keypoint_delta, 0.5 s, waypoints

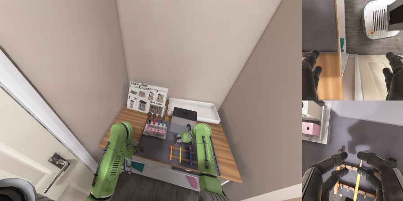R 218 709 398, -26 93 27, 96 28 -5, 18, tips 19 -17 147, 18 17 146, -18 17 147, -18 -17 147. L -110 619 255, 5 100 3, -26 4 -96, 126, tips 18 74 147, 18 -74 147, -18 -74 147, -18 74 147. Base. Camera 1605, 0 62 78, 100 0 0

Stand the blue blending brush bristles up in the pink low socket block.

R575515476502509455492507445i500500500m500500500r500500500 L500500499500500502500500502 B500500500
